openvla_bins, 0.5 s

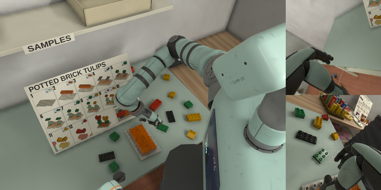R 32 123 982, 1 56 83, 95 26 -19, 24, tips 14 14 91, 13 64 91, 5 37 62. L -164 305 580, -4 66 75, 99 14 -8, 81, tips 13 10 103, 18 -89 104, 3 -90 105. Base. Camera 1630, 4 -66 -75

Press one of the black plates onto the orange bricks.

77 156 103 141 177 171 76 128 128 128 128 128 128 128 128 128 128 128 128 128 128 128 255 128 128 128 128 128 128 128 128 128 128 128 128
